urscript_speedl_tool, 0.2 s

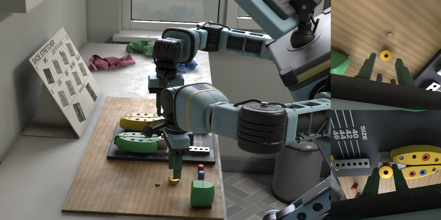R 21 665 1540, 0 100 0, -99 0 -12, 28. L 49 702 1227, 1 100 0, -22 0 98, 44. Base. Camera 757, 1 39 92, 100 -3 0

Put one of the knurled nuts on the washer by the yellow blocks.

speedl(in_tool([0.001, -0.002, 0.000, 0.00, 0.00, 2.21]), a=5) # right
rq_move(255) # right
speedl(in_tool([0.000, 0.000, 0.000, 0.00, 0.00, 0.00]), a=5) # left
rq_move(154) # left
set_base([0.000, 0.000, 0.00])
